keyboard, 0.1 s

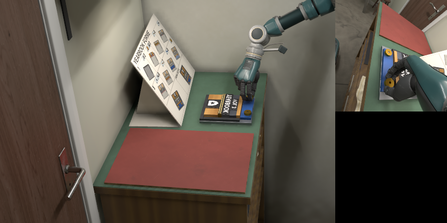R 210 1056 1772, 0 100 1, -57 1 -82, 17, tips 14 29 125, 24 59 125, 7 62 126, -10 43 56, -22 41 50. Base. Camera 1096, -5 52 85, 100 9 0

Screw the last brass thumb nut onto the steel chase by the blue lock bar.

> f1 e9 x15 thumb 1 1 1 middle 0 -1 0
